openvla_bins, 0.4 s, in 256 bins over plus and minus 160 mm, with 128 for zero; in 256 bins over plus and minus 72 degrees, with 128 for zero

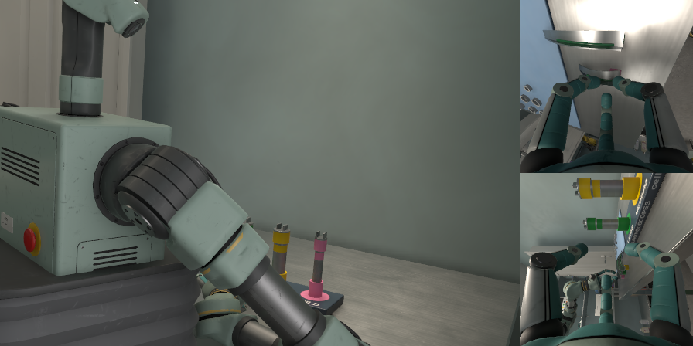R -61 217 1287, 5 -15 99, -57 81 15, 62, tips 0 -39 147, 34 19 146, -34 20 147. L -338 197 1554, 6 90 42, 7 42 -91, 22, tips 0 19 147, 17 -9 147, -17 -9 147. Base. Camera 520, 8 -98 -16

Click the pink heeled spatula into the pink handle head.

128 128 128 128 128 128 111 128 128 128 128 128 128 128 128 128 127 136 130 128 128 128 20 128 124 128 125 130 129 132 130 128 128 128 128
